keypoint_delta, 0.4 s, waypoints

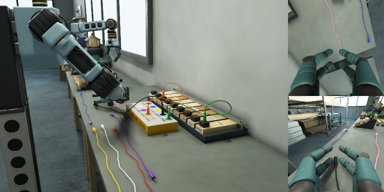R -267 369 1300, -71 26 65, 68 0 74, 14, tips 19 -15 131, 19 15 131, -19 15 131, -19 -15 131. L -202 192 1565, -1 100 -9, -100 0 8, 14, tips 19 15 131, 19 -15 131, -19 -15 131, -19 16 131. Base. Camera 419, 0 27 96, 100 2 0

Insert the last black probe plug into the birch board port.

R496523496503499505511499509t500500501i500500500m500500500r500500500 L500500500504500500495500500t500500500i500499500m500499500r500500500 B500500500
